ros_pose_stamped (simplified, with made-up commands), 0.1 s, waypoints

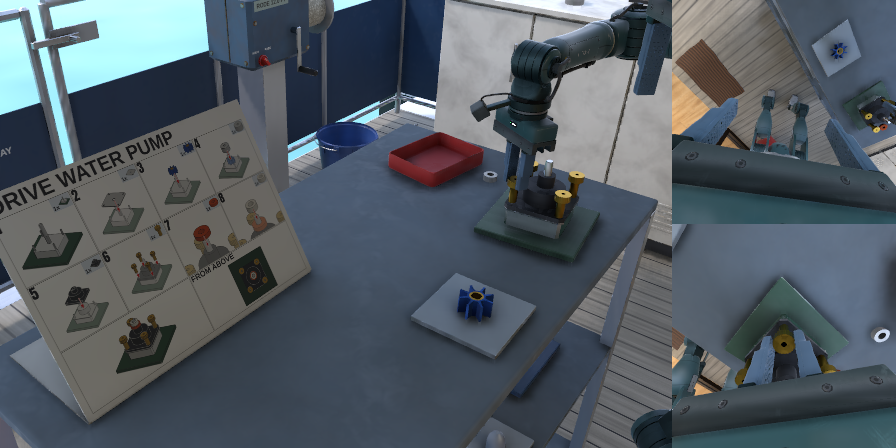R 452 -325 965, 0 0 -100, 30 -95 0, 26. L 472 89 1267, 0 0 -100, 0 -100 0, 110. Base. Camera 860 672 1510, -8 -85 -53, -100 9 1
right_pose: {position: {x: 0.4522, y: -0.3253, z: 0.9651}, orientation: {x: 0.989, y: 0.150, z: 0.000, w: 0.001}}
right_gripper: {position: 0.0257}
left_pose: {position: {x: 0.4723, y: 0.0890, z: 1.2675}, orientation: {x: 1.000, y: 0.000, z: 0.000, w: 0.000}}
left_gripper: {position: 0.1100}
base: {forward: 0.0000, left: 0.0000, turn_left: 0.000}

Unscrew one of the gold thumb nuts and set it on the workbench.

right_pose: {position: {x: 0.4523, y: -0.3254, z: 0.9648}, orientation: {x: 0.815, y: 0.579, z: 0.000, w: 0.001}}
right_gripper: {position: 0.0159}
left_pose: {position: {x: 0.4722, y: 0.0891, z: 1.2669}, orientation: {x: 1.000, y: 0.000, z: 0.000, w: 0.000}}
base: {forward: 0.0000, left: 0.0001, turn_left: 0.000}
